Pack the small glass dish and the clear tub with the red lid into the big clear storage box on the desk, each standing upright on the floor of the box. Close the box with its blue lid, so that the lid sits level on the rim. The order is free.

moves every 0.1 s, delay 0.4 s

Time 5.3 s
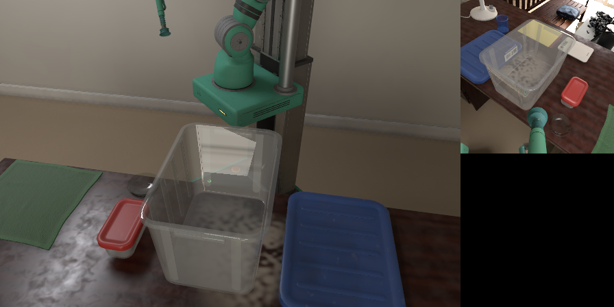C538 R457601519519574435415478451040e533536600

hold
R498505496501500501500
R495514489503501502500
R491523482506502504500
R488531477508503507500
R487536474507505510500
R487539473506506512500
R487539474505507514500
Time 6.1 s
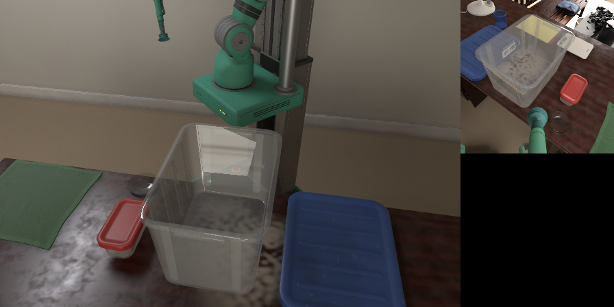C538 R455605516517576437415478451040e531536601

R488538475502507515500
R489537478501507514500
R490537481502507512500
R490537481503506510500
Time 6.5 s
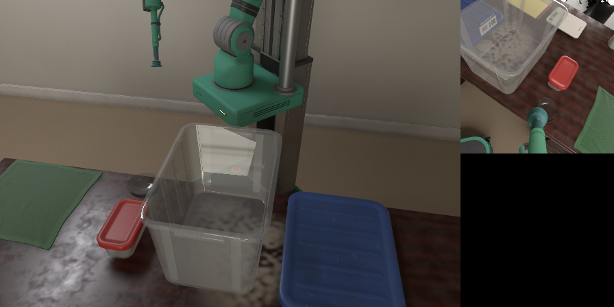C538 R450621505501584446416471454040e524535604

R491540481502505508500
R491544481501504506500
R492546482500503503500
R492546483499503500500
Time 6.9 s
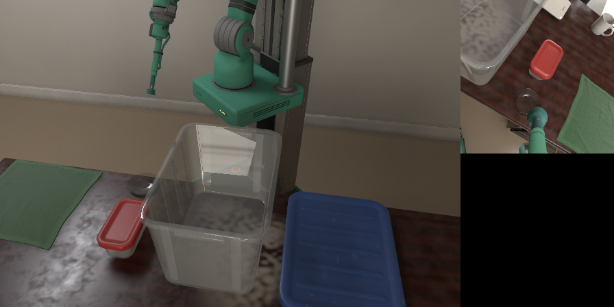C538 R445638495480585451418458461040e516535603

R493547486498503499500
R493548487498502499500
R494548488498502499500
R495547489498502499500
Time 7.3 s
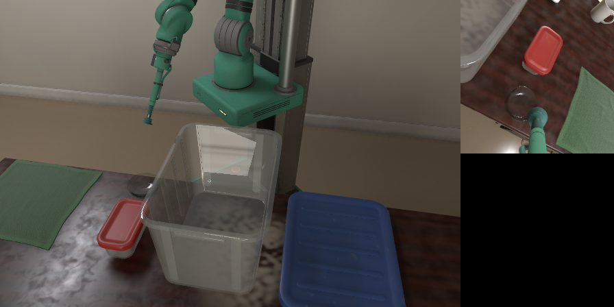C538 R441658487472584455419453464040e505536590

R496543491
R496539492499501500500
R496531494499501499500
R497523495
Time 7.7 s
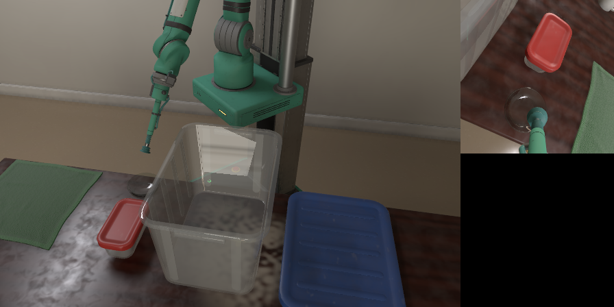C538 R438679481472584454417454467040e495541572

R499512497
hold
R500499501
hold
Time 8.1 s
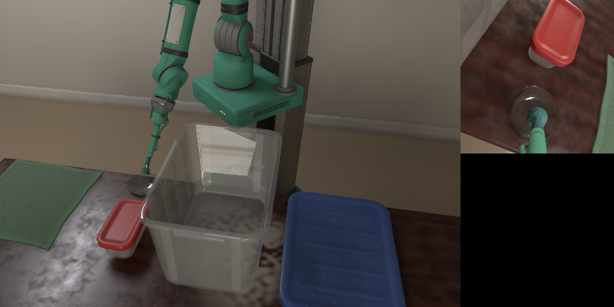C538 R437695477472584454416455469040e487549559

hold
hold
hold
R500498501
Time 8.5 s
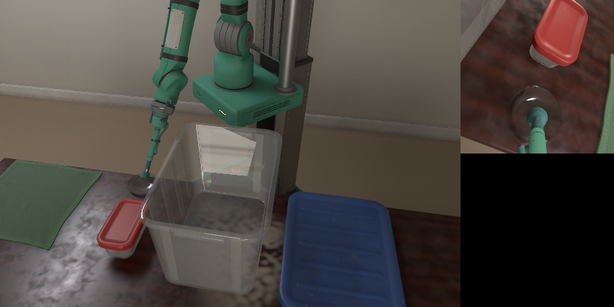C538 R437697477472584454416455469040e485551556

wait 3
R498504499506501497500
R497509497512501493500
R497509496515500491500
R498508498515500491500
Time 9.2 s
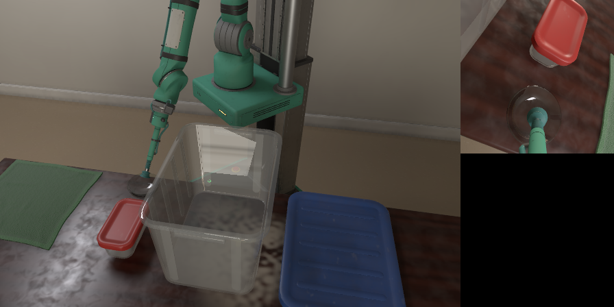C538 R437697477472584454416455469040e485551557

R499507499514500491500
R499508499514500491460
R499508499515500492500
R499509500514500492500
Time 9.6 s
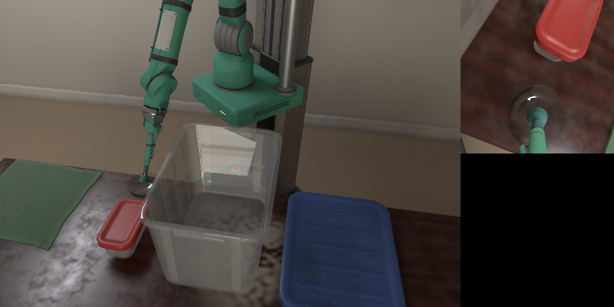C538 R435700476481593469412470463040e482553551

R499510500511500493500
R499511501508500495500
R500510501
R501507501501500499500
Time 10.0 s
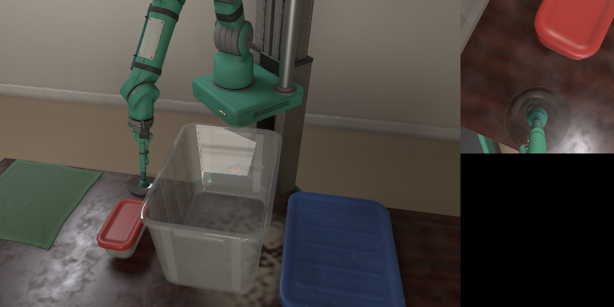C538 R435704475493599490409490459000e476558541

R500503500
hold
hold
R500494500
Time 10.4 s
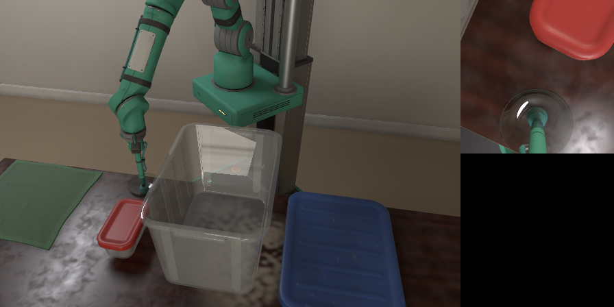C538 R435709475500600500409500458000e471565534

R500483500
R500470500
R500462500
R500454500
R501449499
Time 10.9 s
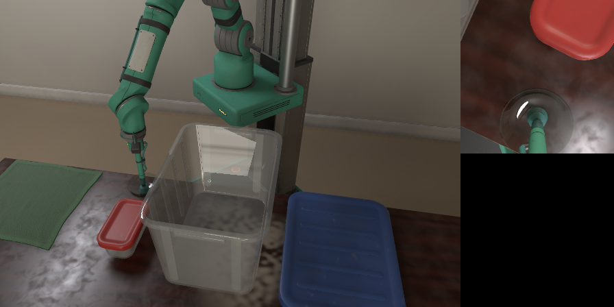C538 R435708475500600500409500458000e471565534

R505448498
R509448497
R512448495
R514449494
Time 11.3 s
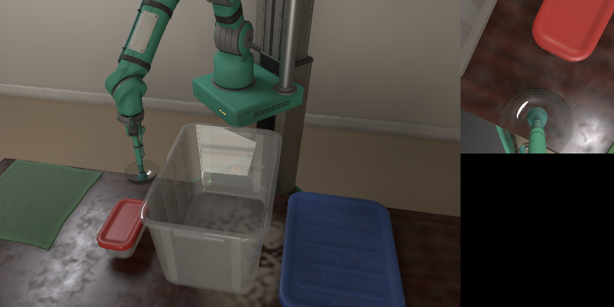C538 R435693475500600499409500458000e475557540

R516450494
R519451493
R524455491
R530459488
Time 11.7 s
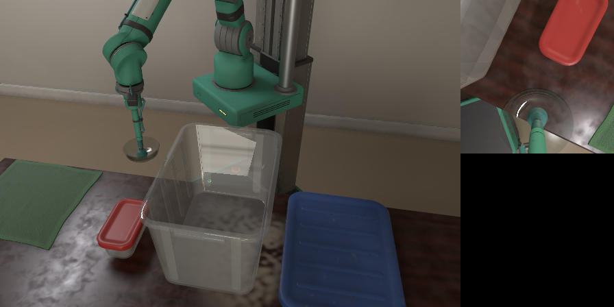C538 R439670474500600499409499458000e481548548

R537467486
R542475485
R546484483
R548492482
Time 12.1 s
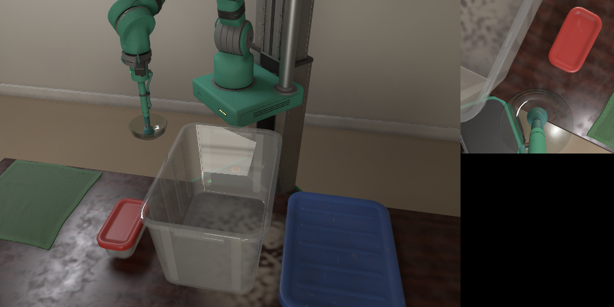C538 R448649471500600499409499458000e488542553

R549498482
R549500482
R548503482
R546505483
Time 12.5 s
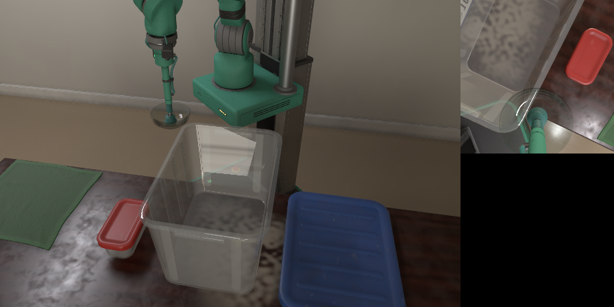C538 R466638464499600500409499458000e494540553

R541507485
R536509487
R528508489
R520507493
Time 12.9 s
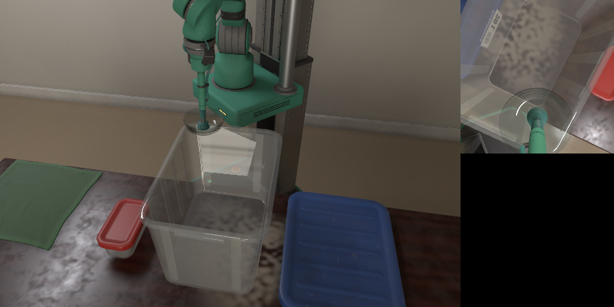C538 R488638456499600500409500458000e501542549

R510504496
hold
hold
hold
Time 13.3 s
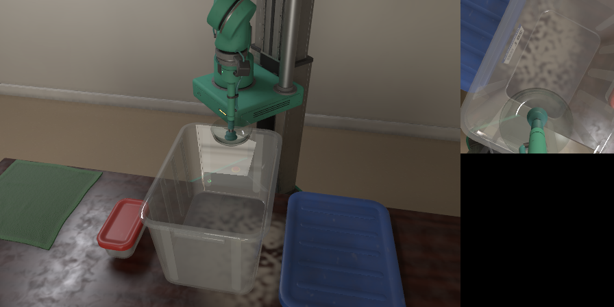C538 R504642450500600500409500458000e506545543

hold
hold
hold
R498499499
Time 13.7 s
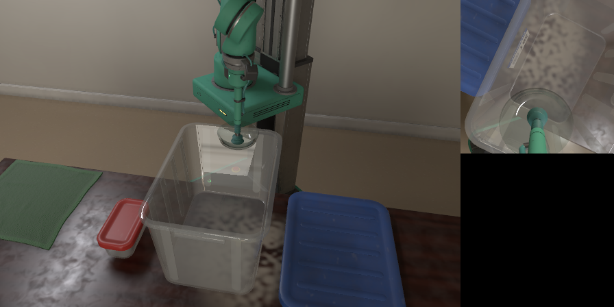C538 R507643449500600500409500458000e506545543

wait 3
R500511501
R500523501
R499535500
R499541500
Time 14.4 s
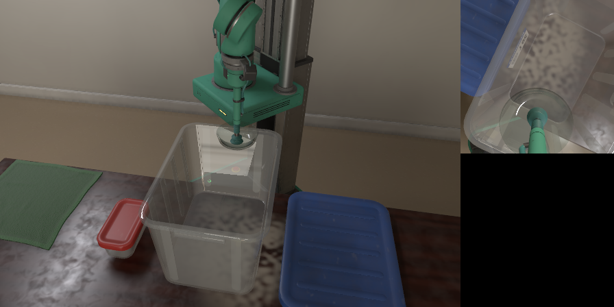C538 R506643448500600500409500458000e506545542

R499547501
R500547501
R500548500
R500547499
